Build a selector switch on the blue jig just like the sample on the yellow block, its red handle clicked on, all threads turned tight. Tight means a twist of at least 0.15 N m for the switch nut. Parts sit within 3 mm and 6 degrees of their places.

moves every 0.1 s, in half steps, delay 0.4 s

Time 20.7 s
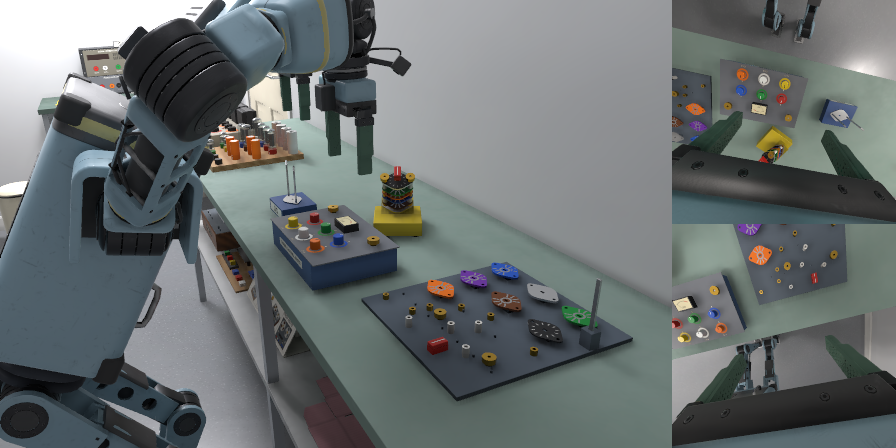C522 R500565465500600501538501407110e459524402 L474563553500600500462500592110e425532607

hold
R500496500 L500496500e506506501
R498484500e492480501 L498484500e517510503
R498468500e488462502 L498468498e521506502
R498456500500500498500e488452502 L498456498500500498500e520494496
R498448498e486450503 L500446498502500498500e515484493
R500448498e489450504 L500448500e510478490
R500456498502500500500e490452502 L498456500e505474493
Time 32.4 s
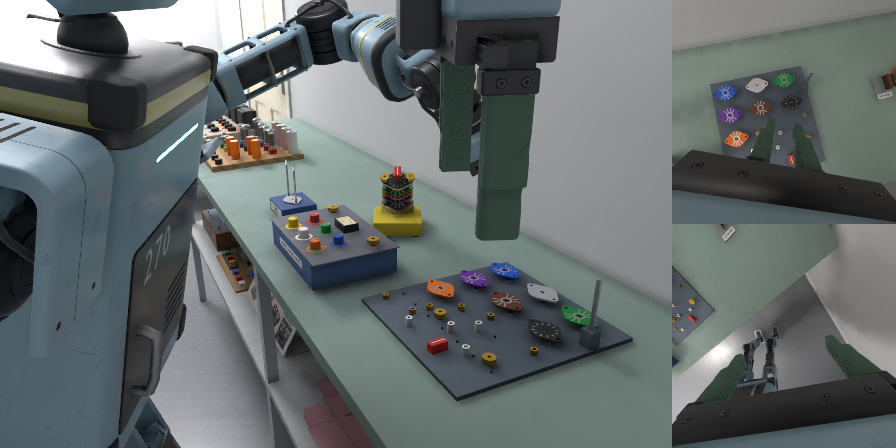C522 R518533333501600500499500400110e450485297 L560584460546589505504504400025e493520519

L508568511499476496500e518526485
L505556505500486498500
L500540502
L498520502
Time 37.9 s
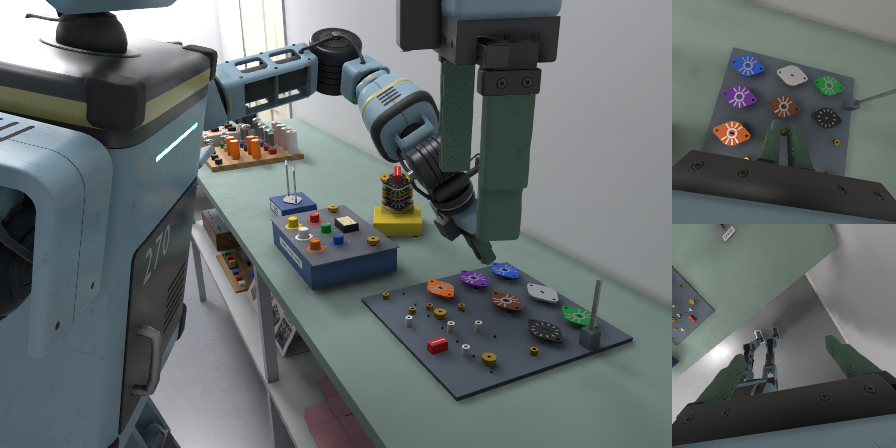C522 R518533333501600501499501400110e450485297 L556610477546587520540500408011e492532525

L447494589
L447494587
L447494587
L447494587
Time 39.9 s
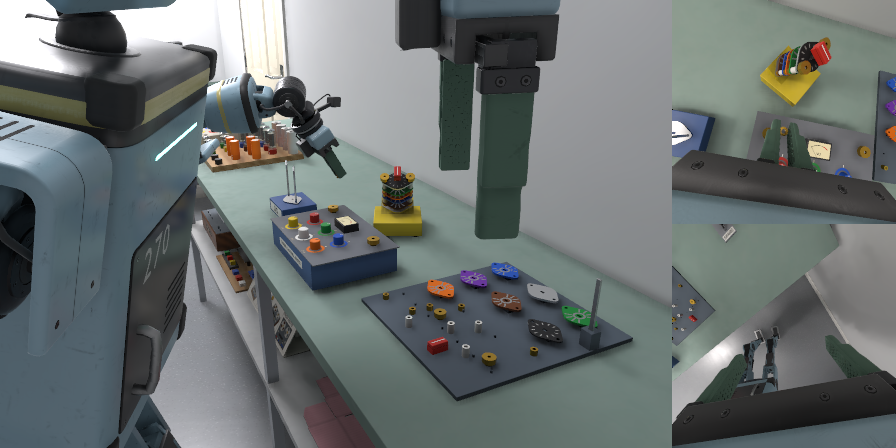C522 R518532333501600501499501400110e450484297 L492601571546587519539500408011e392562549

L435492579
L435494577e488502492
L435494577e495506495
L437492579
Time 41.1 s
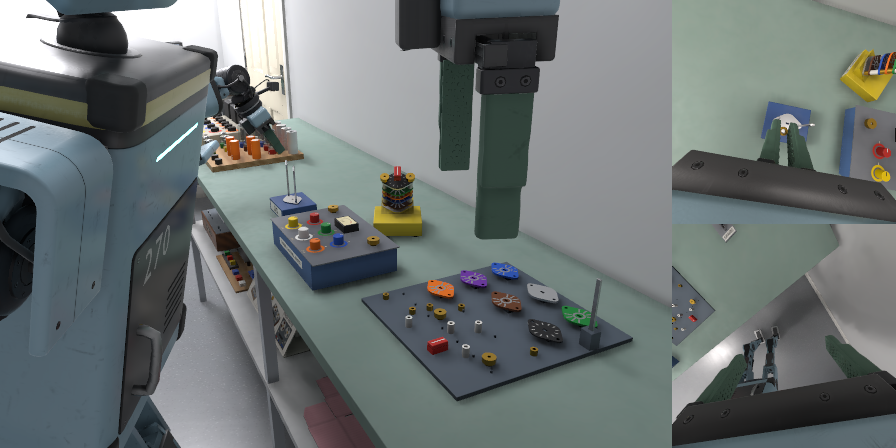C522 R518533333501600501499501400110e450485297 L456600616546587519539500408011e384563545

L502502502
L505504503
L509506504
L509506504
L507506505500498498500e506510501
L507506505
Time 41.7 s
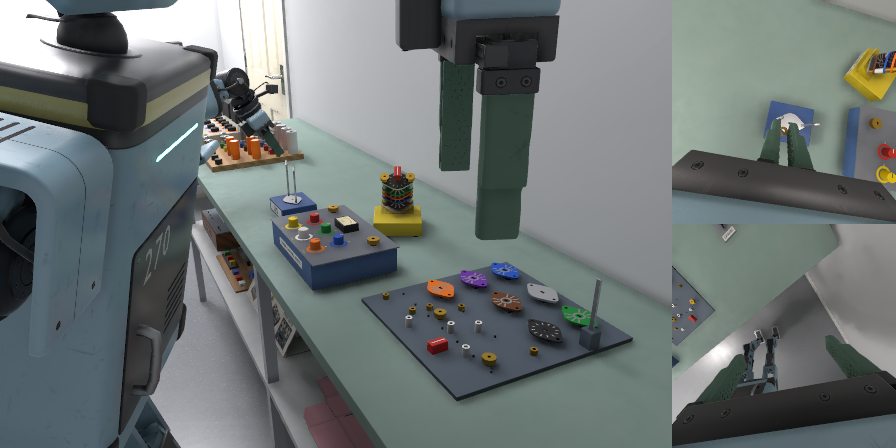C522 R518533333501600500499500400110e450485297 L455601616546587519539500408011e385563545

L507506505
L509506504
L509506504
L507506505
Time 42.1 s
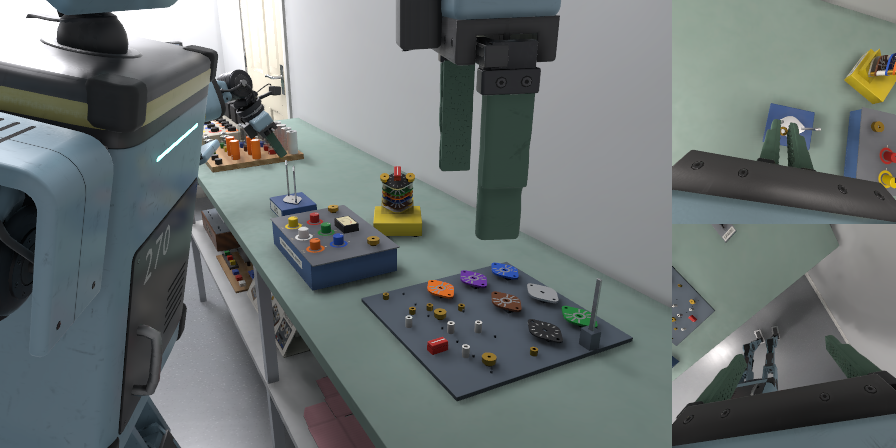C522 R518533333501600500499500400110e450485297 L457602617546587519540499408011e386564546

L505506503
L504508501
L502510502
L500510502
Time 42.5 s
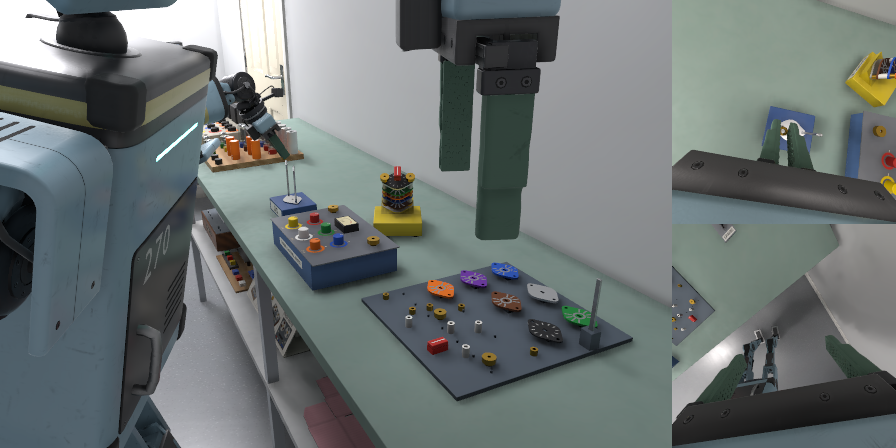C522 R518533333501600500499500400110e450485297 L459603618546587519540500408011e388564546

L500508500
hold
hold
hold
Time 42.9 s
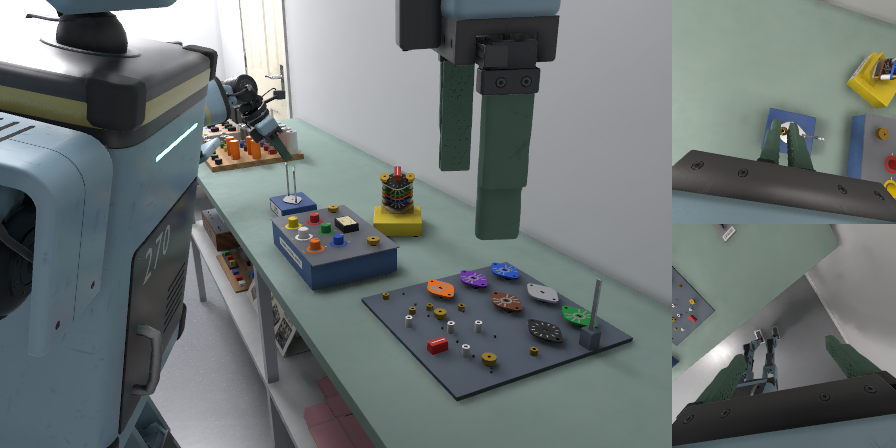C522 R518533333501600500499500400110e450485297 L460605619546587519540499408011e389564547

L500516500
L500538500
L500560500e503522495
L500574500e505530493
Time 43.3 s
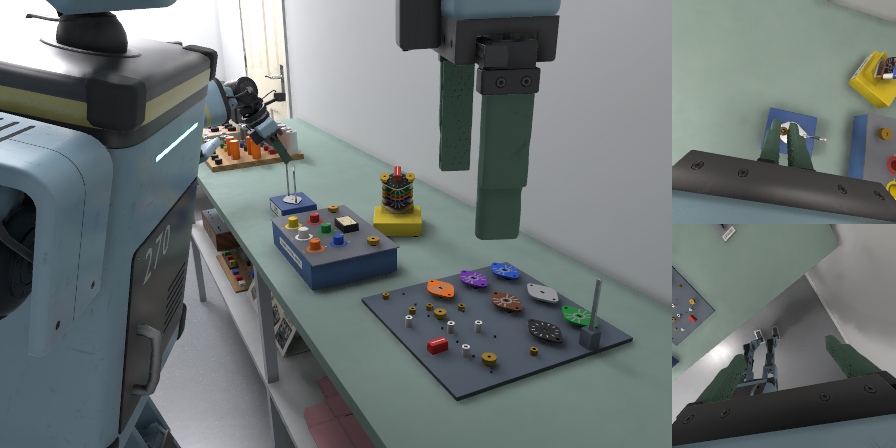C522 R518533333501600500499500400110e450485297 L460606619546587519540500408011e389565547

L500574502e506528497
L500564500e510522498
L500548500e508516499
L500530500502500500509e504510499
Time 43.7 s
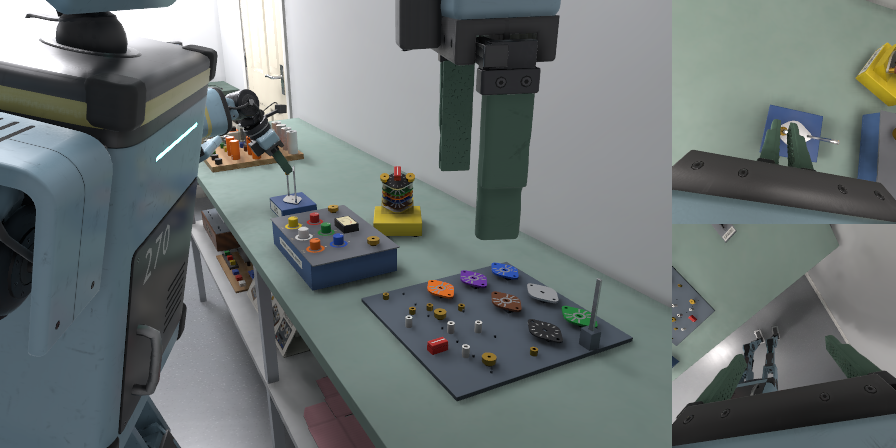C522 R518533333501600501499501400110e450484297 L460618619546587519540499408011e389569546

L500514500e500504498
Le500504498
hold
hold
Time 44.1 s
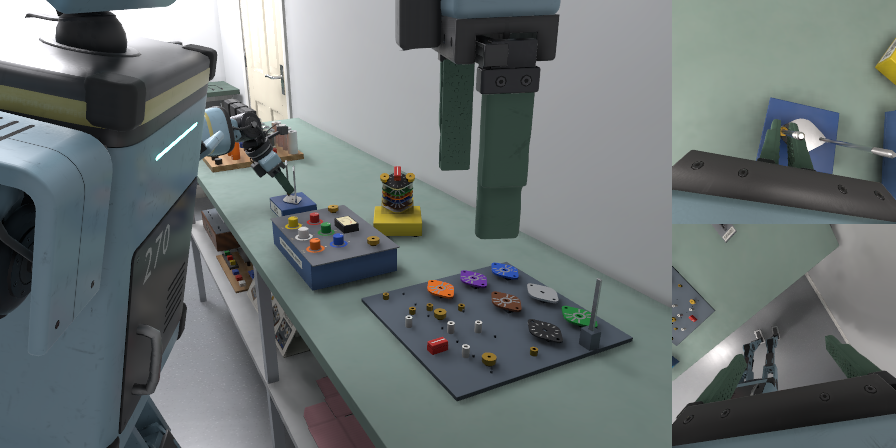C522 R518532333501600501499501400110e450484297 L460629619546586520540500408019e391572545

hold
hold
L491486496
L482470493
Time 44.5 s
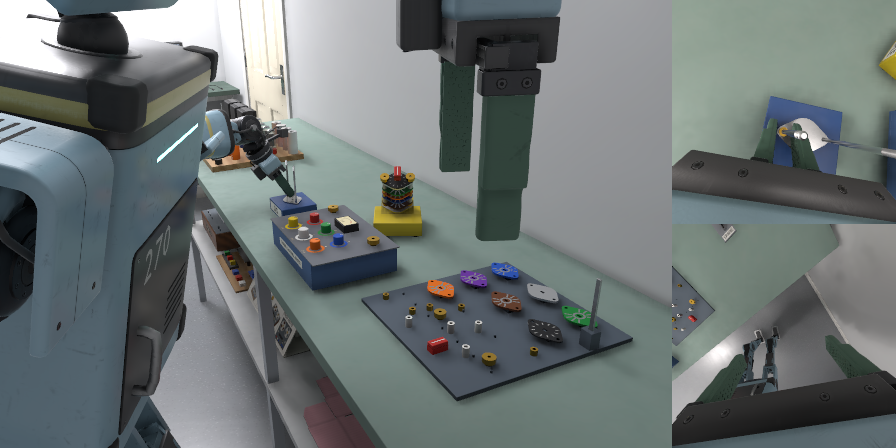C522 R518533333501600500499500400110e450485297 L460630619546586520540500408020e391573545

L474448489
L473428487498500500500e470478489
L484412491e481474497
L499406494500500500505e491470504
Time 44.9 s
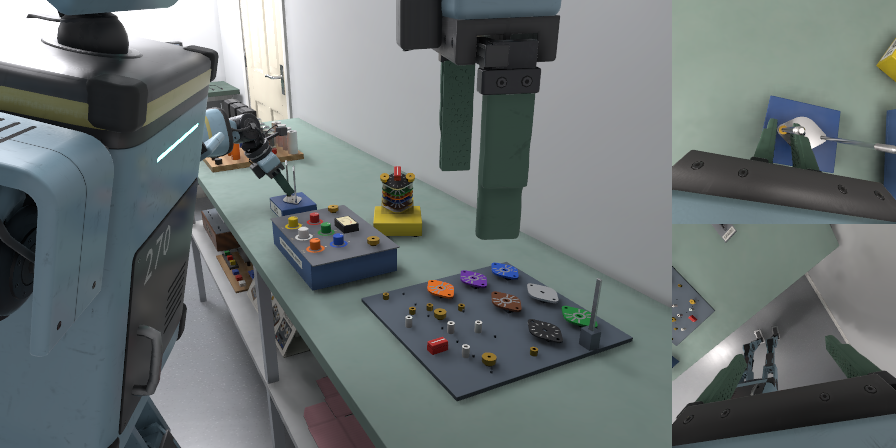C522 R518533333501600500499500400110e450485297 L458626618546586520540500408020e388572544

L522414478e495474505
L543430458
L559464443
L569492431
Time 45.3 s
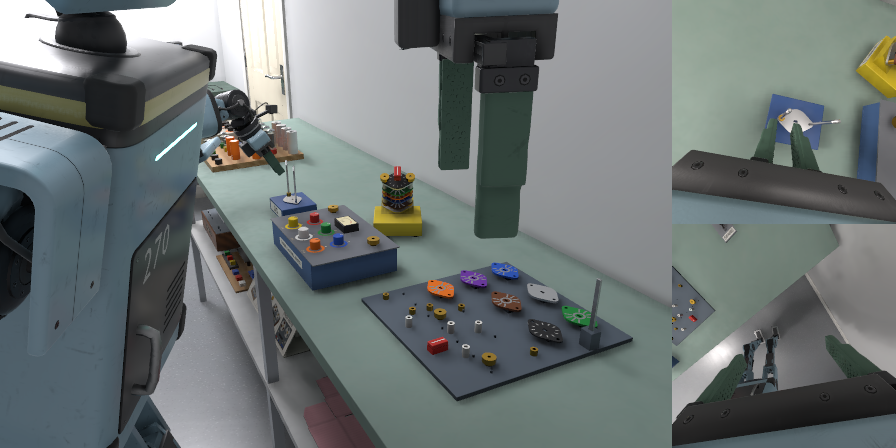C522 R518533333500600500499500400110e450485297 L454608616546587520540500408020e384566543

L572506426e507498505
L572508428e516502509
L574508428498500500500e523500514
L574506426e528496517
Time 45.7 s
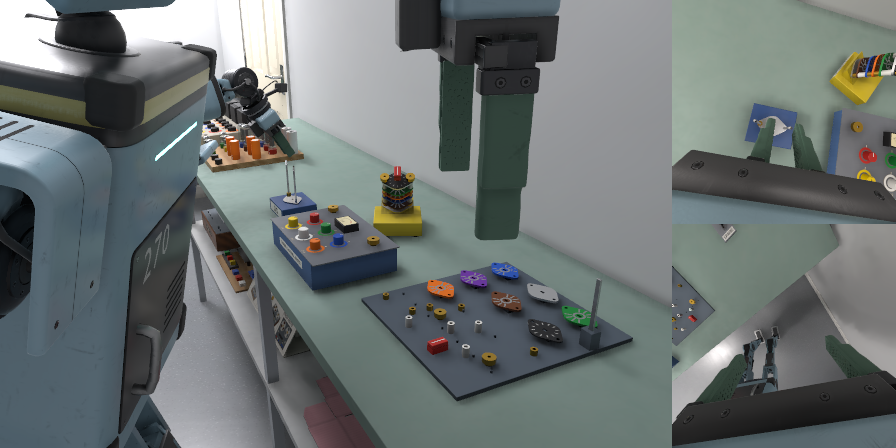C522 R518533333501600500499500400110e450484297 L467599604546586520540500408025e383562544

L572508426e534494520
L572508426e536490522
L572508426e545488524
L572508426e551490525
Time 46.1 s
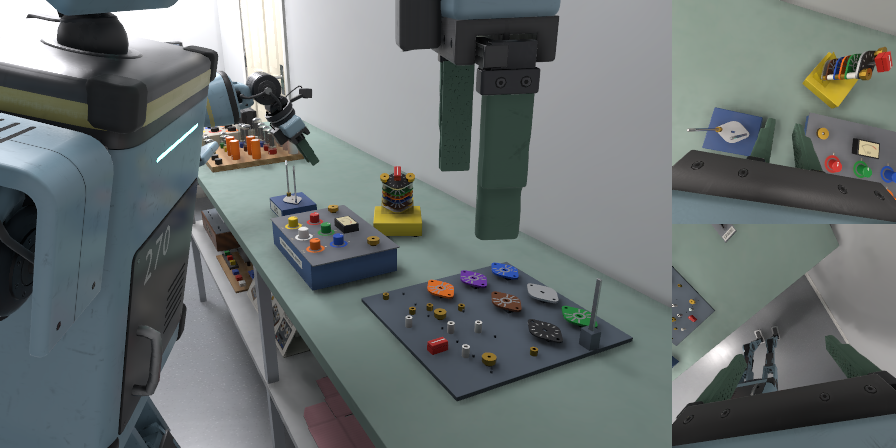C522 R518533333501600500499500400110e450485297 L483600587546587520540500408025e387562547

L574506428
L572506428
L570508424
L567508421
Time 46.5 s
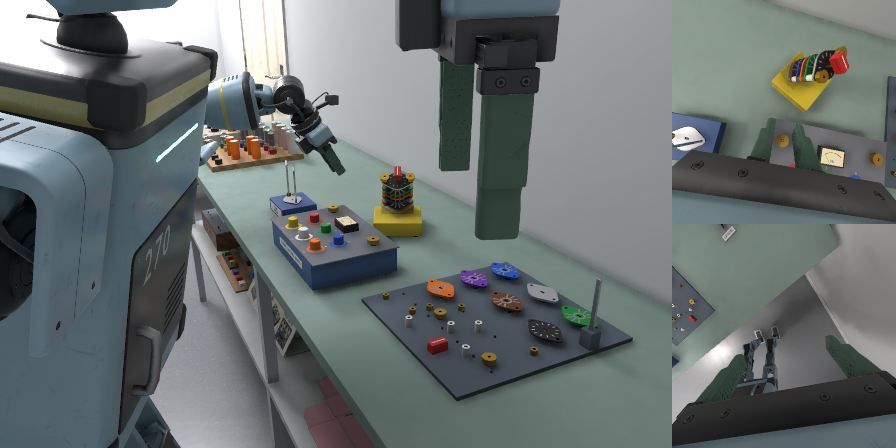C522 R518533333501600500499500400110e450485297 L499602570546587520540500408025e397560552

L560508416
L553508413
L547508410
L542506407
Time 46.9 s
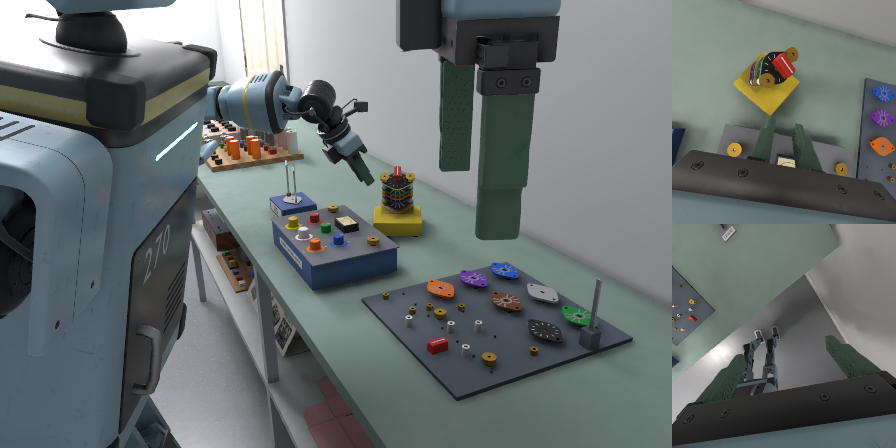C522 R518533333501600500499500400110e450484297 L514604553546587520540500408025e414553557

L533508403
L525508400
L516508399e589476484
L512506398500500500500e593470477
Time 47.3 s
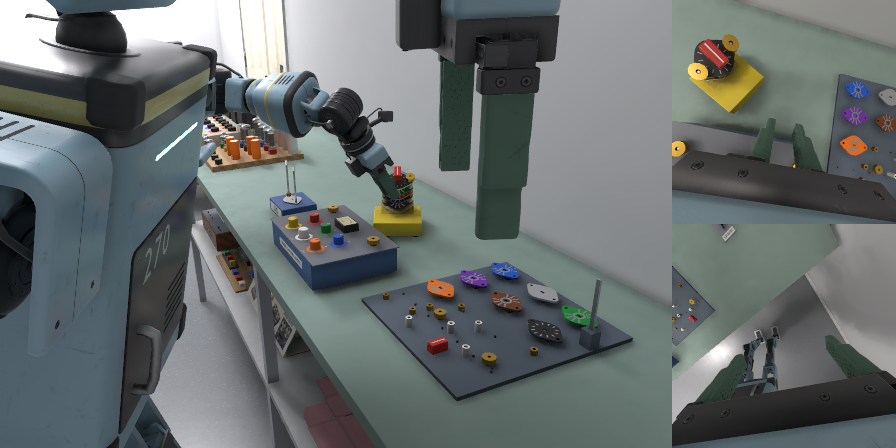C522 R518533333501600500499500400110e450484297 L525605533546586520540500408025e432547558

L506506397
L499508396
L497508397
L498512399
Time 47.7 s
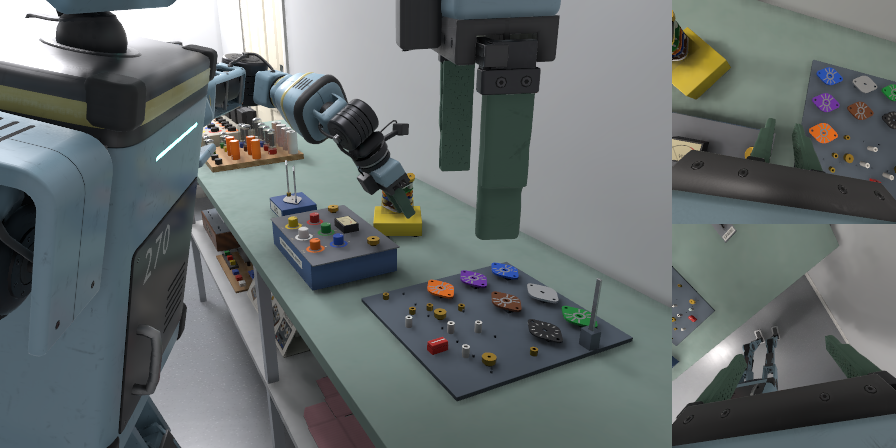C522 R518533333501600500499500400110e450485297 L529607511546586520540500408025e452542555

L499530407e592498438
L499550417e584510436
L500566445e560528450
L501574471e537538467
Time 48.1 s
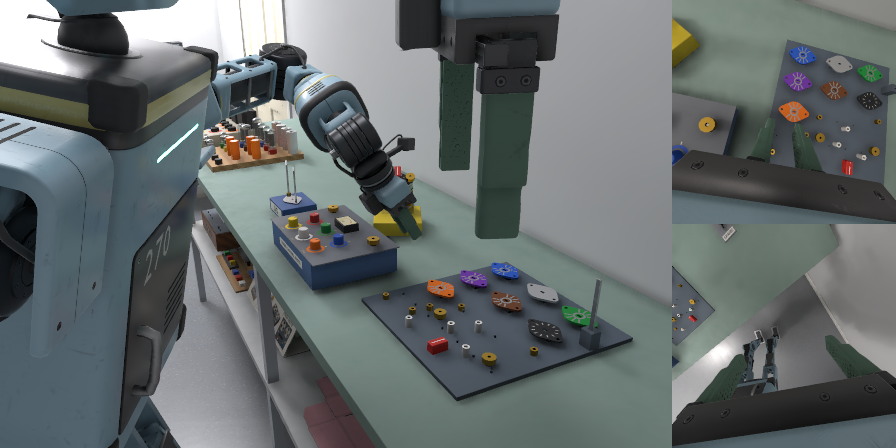C522 R518533333501600500499500400110e450485297 L528609488546586520540500408025e473539544

L501562492
L500538498500502500500
L498520500
hold
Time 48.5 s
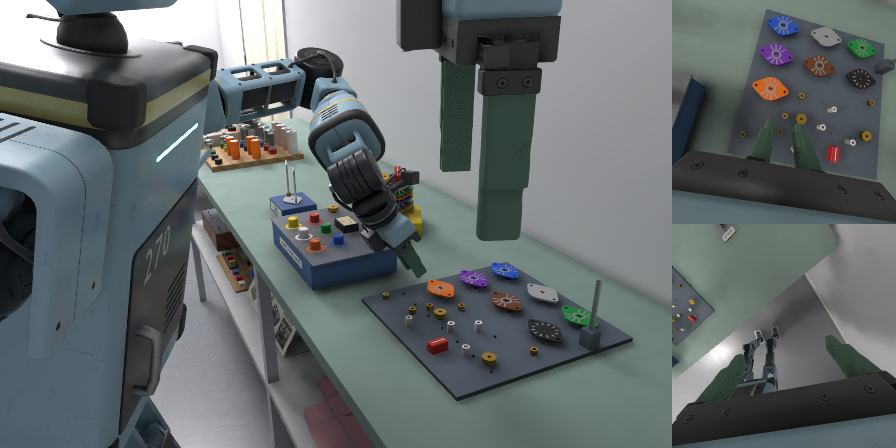C522 R518533333501600500499500400110e450485297 L528623475546587520540500408025e488544533

hold
hold
hold
hold
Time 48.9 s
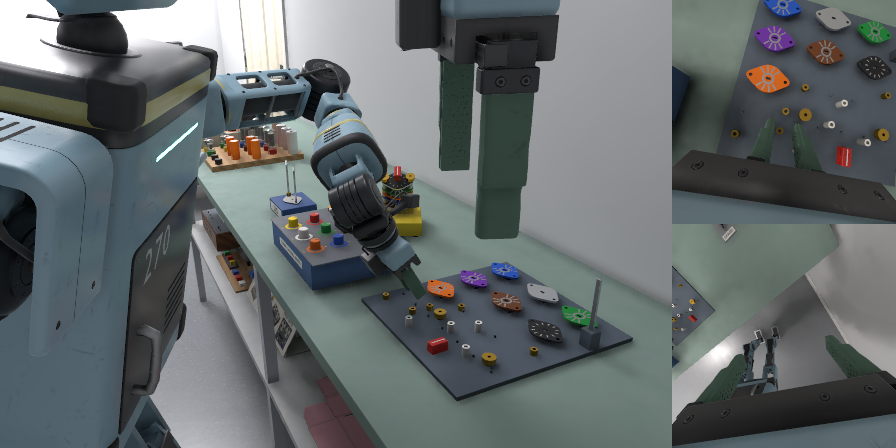C522 R518533333501600500499500400110e450485297 L528628475546587519539500408025e488548532

L500510500
L500522500
L498532500
L498536500
L500530500
L500522500
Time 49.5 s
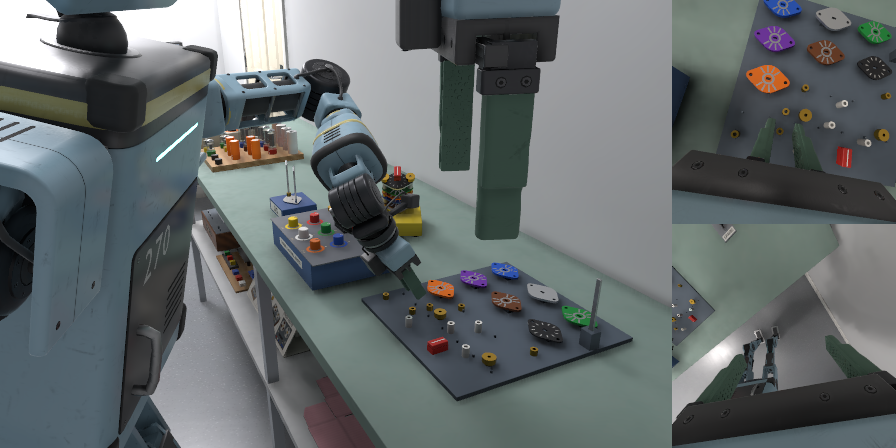C522 R518533333501600500499500400110e450485297 L528630475546587519539500408025e489549532

L498512500
Le504496497
hold
L502498500500500500483
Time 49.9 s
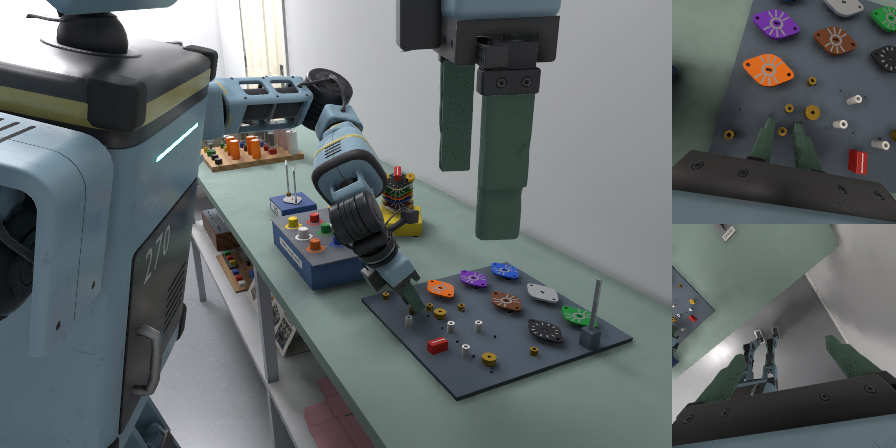C522 R518533333501600500499500400110e450485297 L528637475546587520539500408025e489553531

L500500500
L500500500
hold
L500498500
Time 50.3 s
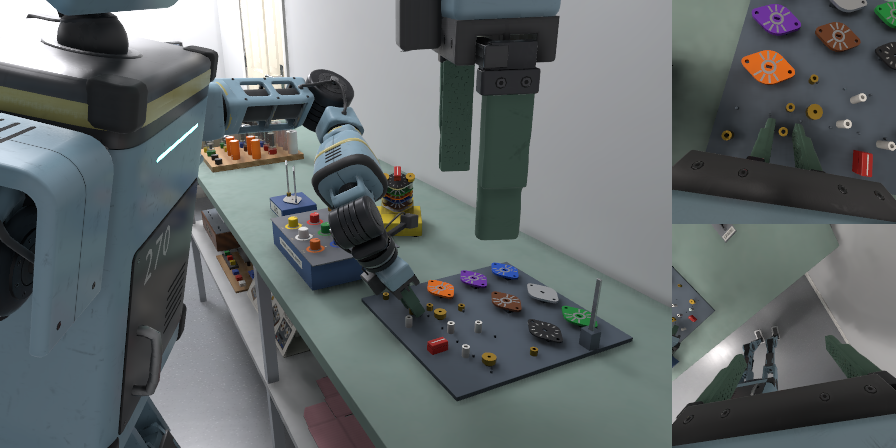C522 R518533333501600500499500400110e450485297 L528638475546587519539500408025e490552530

L500490500
L500478500
L500468500
L500462500
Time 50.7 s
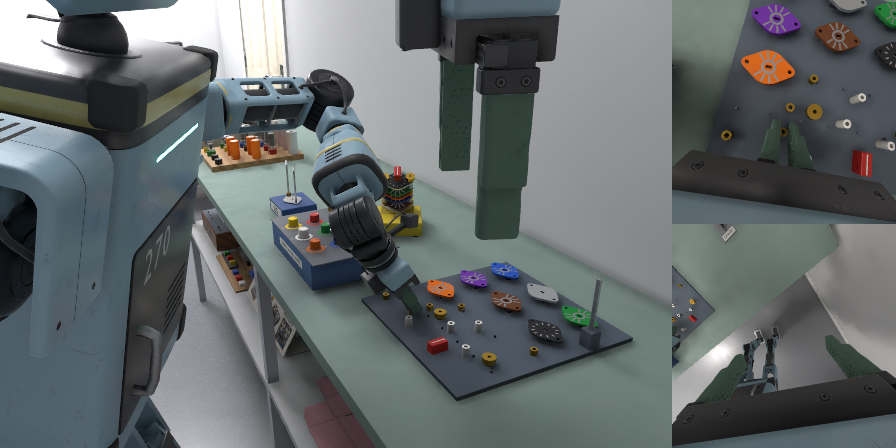C522 R518533333501600500499500400110e450485297 L528637475546587519539500408010e490552530

L500466500
L500474500
hold
hold
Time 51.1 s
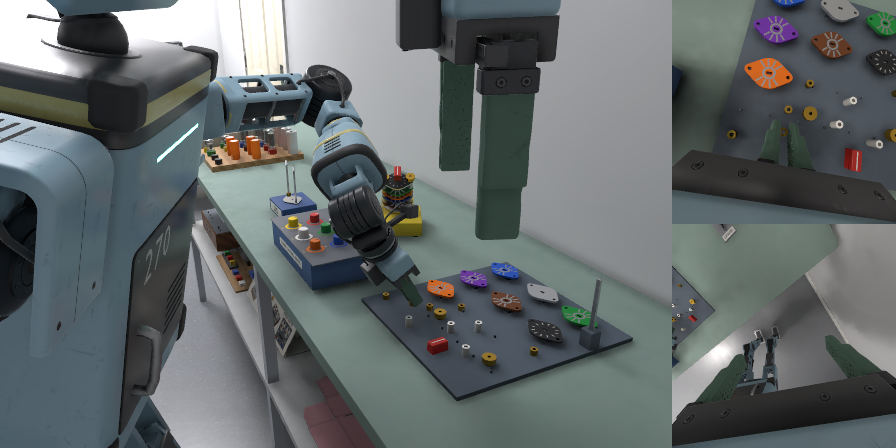C522 R518533333501600500499500400110e450485297 L528631475546587519539500408010e488549532

L500500500
hold
L500496500
L500482500e500484500
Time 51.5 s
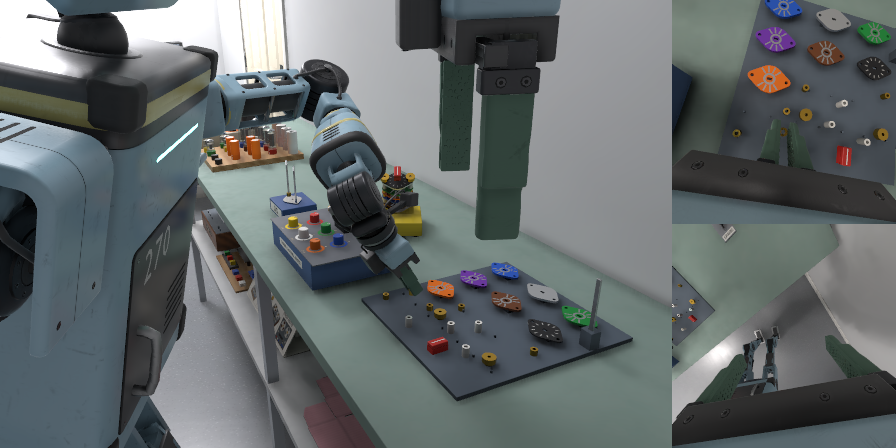C522 R518533333501600500499500400110e450485297 L528628475546587519539500408010e488548532

L500464502
L501442514
L501428530
L504434558e440466548
L505452582e421478557
